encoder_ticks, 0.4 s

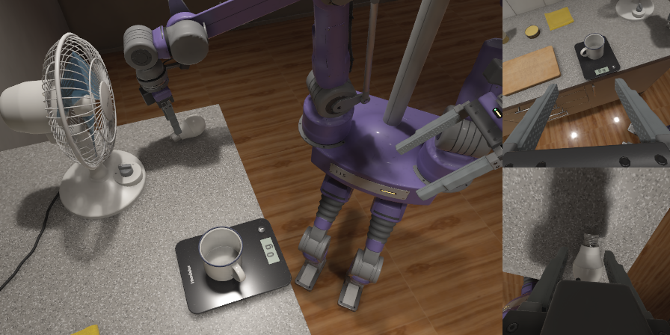R joints 50 7 103 4 92 -17, 242 -503 75, -11 8 -99, -55 -83 -1, 50. L joints 8 -22 65 48 65 99, 363 65 337, 42 -61 -68, -85 -53 -5, 80. Torso joints 283. Camera 803 18 797, -56 -29 -78, -46 89 -1
2620,2124,3224,2095,3100,1857,50,2134,1796,2788,2590,2787,3177,80,283

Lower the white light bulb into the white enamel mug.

2629,2138,3224,2088,3107,1858,50,2133,1797,2788,2589,2786,3178,80,283
